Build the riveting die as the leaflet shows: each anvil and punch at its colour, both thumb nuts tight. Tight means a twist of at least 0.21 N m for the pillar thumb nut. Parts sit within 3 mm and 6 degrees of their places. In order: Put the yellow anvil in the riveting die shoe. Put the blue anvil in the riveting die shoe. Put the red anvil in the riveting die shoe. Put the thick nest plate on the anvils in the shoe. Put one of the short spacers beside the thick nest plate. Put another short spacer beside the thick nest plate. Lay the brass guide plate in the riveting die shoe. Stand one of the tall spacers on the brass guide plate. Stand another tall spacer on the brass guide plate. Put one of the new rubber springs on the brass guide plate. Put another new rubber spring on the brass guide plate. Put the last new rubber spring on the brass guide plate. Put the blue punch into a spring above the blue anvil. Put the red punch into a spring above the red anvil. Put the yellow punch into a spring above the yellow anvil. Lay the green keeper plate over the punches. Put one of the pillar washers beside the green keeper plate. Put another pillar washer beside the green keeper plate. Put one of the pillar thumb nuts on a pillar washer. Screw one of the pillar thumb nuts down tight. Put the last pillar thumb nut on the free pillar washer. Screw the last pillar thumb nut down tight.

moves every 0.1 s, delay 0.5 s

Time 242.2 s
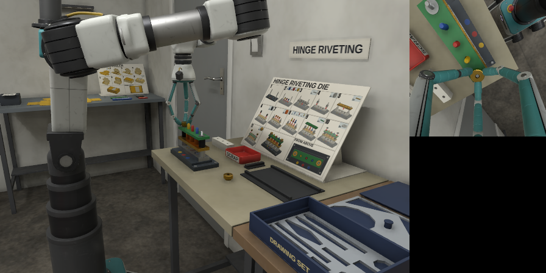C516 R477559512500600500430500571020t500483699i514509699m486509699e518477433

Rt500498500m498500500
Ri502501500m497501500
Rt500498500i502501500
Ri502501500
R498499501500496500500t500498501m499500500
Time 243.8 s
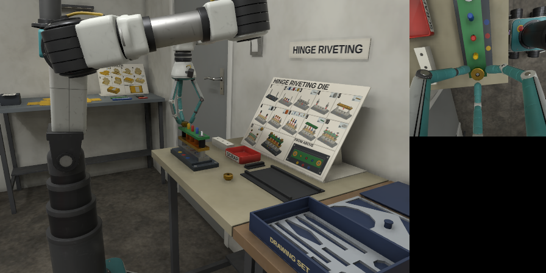C516 R478557512500600501400500507034t500476700i520512699m480511700e518479433

R499499501500432499500
R499499501500432499500
R499499501500432500500
R499499500500432500500
R499499500500432500500
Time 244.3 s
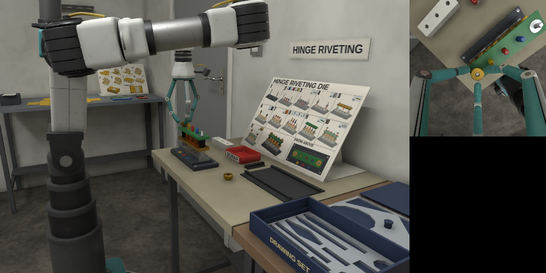C516 R478557512500600500439500421034t500476700i520512699m480511700e519483433

R499499500500432499500e501504498
R498500501500431499500
R498500501500431499500
R498499501500432500500
R499499500500432500500
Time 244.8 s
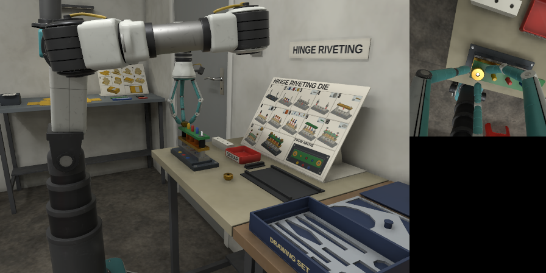C516 R478557512500600500532501405034t500476700i520512699m480511700e519486433

R499499500500432500500
R499499500500432499500
R499500500500435499500e500503499
R498502501500453499500
R498505501t500503500i498499500m503498500
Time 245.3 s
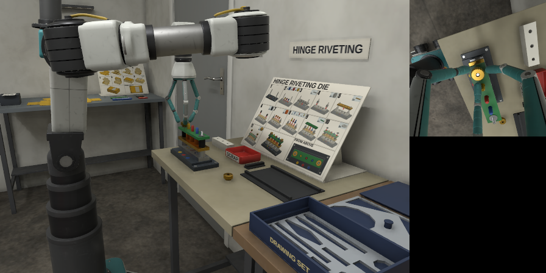C516 R478557512500600500596500474034t500476700i520512699m480511700e519488434

R498505501499490500500t500506500i493496500m505497500
R499504500i496498500m505497500
Rt500506500i496498500m501499500
R499501500500504500500t500504499i496498499m505497498
R499500501500523500500t500511496i486492495m515491494
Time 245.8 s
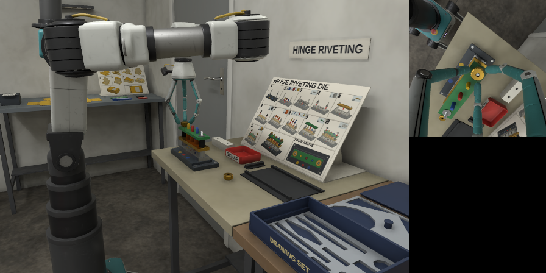C516 R478558512500600501582500558033t500477700i520512699m481511700e519490434

R499500501500545500500t500517493i478487491m524486490
R499499501500561500500t500516494i479488491m521487491
R498499501500568500500
R498499501500570500500m520487492
R498499501500571500500e500492497
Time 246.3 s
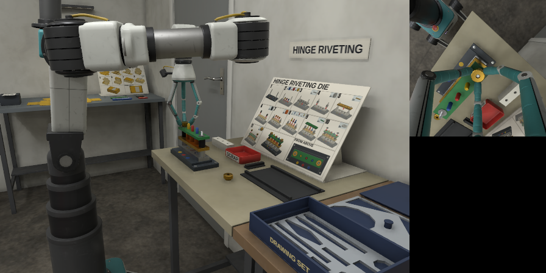C516 R478559512500600500582500557023t500483700i516509699m484510700e519491434

R499499501500572500500
R499499501500572499500
R499499501500572500500
R499499501500568500500
R499499500500549500500t500516495i477489491m521486491
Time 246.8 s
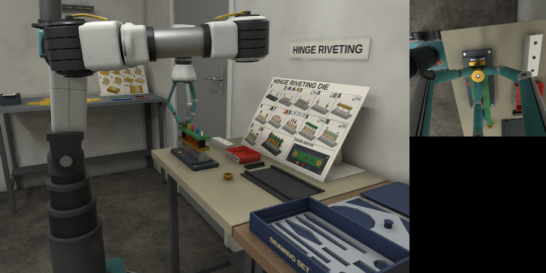C516 R478559512500600500597500474021t500484699i515509699m485509699e519490434

hold
Rt500518493i474488489m524485489
Rt500521492i471486487m526483488
Rt500522491i469486486m527482487
Rt500522492
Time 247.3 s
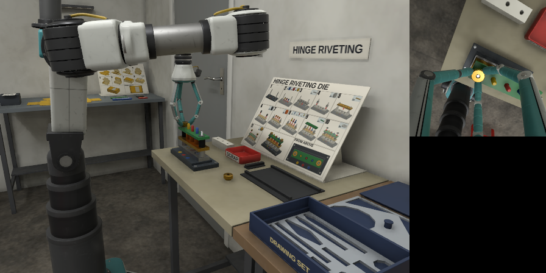C516 R477559512500600500530500405021t500484699i515508699m486509699e519488434

R499499500500511500500
R499499500500529500500
R499499500500545500500
R499498500500555500500
R499498500500548500500
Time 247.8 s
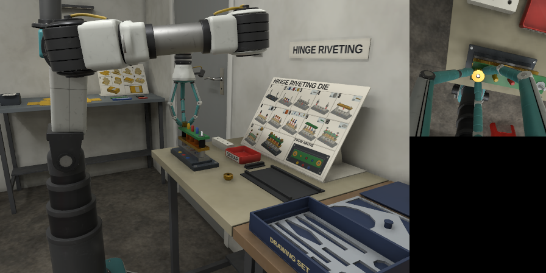C516 R477559512500600500516500401020t500484698i515508699m486509699e519487434

R499499500500531500500
Ri468489486
Ri467490486m524480488
hold
Ri466491486m522479488
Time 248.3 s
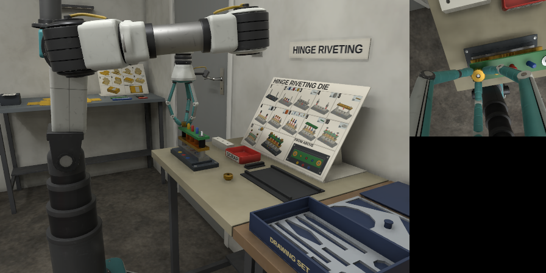C516 R477559512500600500461500408020t500484698i516507699m487510699e519486434

R500498499500504499500
R500498499500519499500
R500498499500534500500t501521492i465491486m522478488e499493498
R500499499500531500500
R499499499500520500500
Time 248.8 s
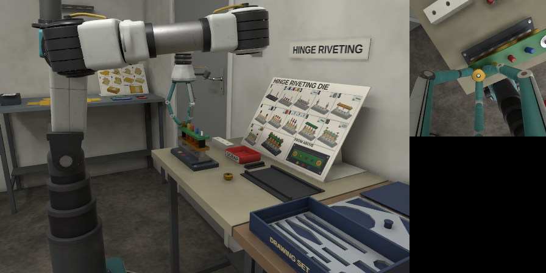C516 R477559512499600500450500413020t500484698i517507699m488510699e519486434

Rt501521493i465492486
R499498499
Rt501521492i464493486m521477488
hold
Rt501511497i482495494m511488495
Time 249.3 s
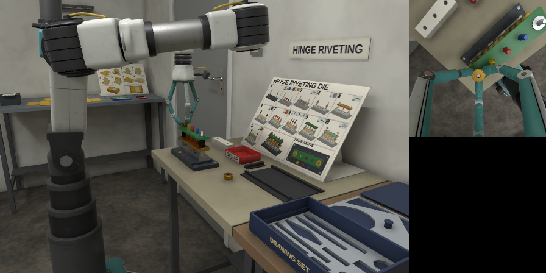C516 R477559512500600500427500432020t500484698i517507699m488510699e519485434

R499497499t500500501i500499500m501500500
Rt500499500i501500500m499501500
Rt500499500i501502500m499501500
R499493499499498500500t500499499m499500500
R499484500499495500500t500500499m500500499
R500472498500490500500
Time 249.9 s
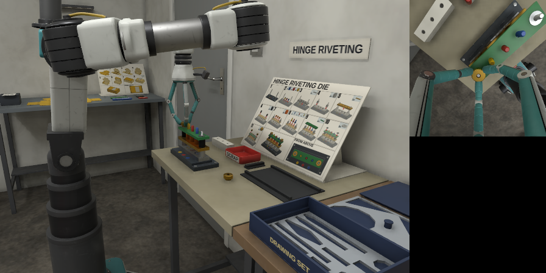C516 R477559512500600500424500435020t500484698i517507699m488510699e519484433

R503462493500484500500
R508462485500480500500t500494500i504504500m493503500
R513471476500477500500t500493501m492502501
R519486466500477500500i503504500
R525502457500477500500
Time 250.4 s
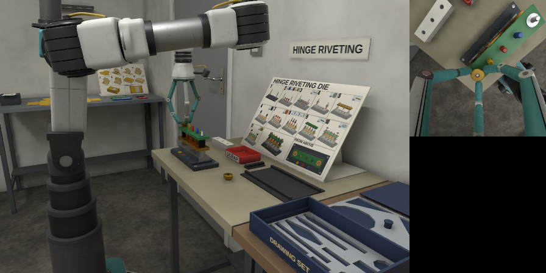C516 R478557512500600500425500434027t500480699i519508699m485511699e519483433

R529515450500478499500
R531522448499478499500
R531525447499478499500
R532526447499478500500
R531527446499479500500t500499500e485519432
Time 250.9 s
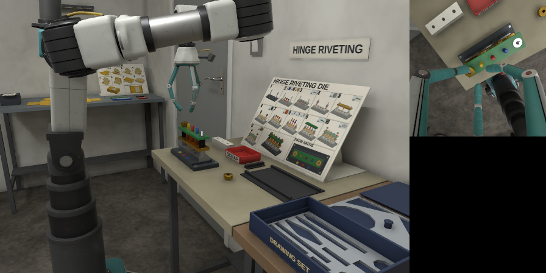C516 R482545505500600500446500416038t500475699i523512699m478513699e519479424

R531526446500479500500e480517434
R531527447500478499500e477517437
R531528448500478499500e474517441
R528534453499478499500e475516449
R523542460499477500500e477516458
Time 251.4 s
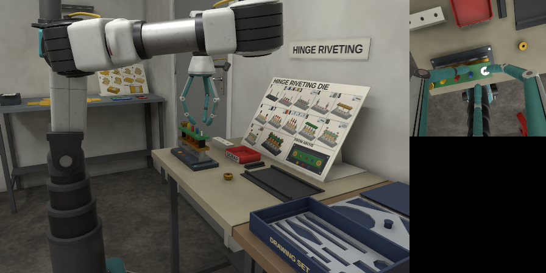C516 R495553483500600500475500403039t500474699i523513699m478513700e518488398

R516544472499479500500
R509540483500483500500
R504528493500489499500
R500515497500494499500
R499506500
